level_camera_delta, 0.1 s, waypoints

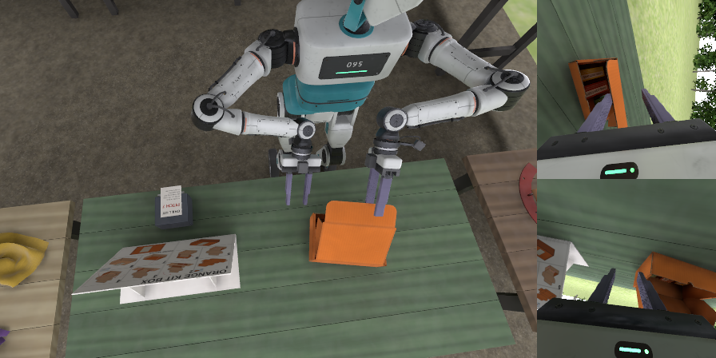R 111 932 269, -4 69 -72, 99 11 5, 50. L 327 793 213, -4 65 -76, -3 -76 -65, 70. Base. Camera 1053, 1 94 35, 100 -1 0

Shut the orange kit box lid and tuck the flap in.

R500500501 L502504499498500500500
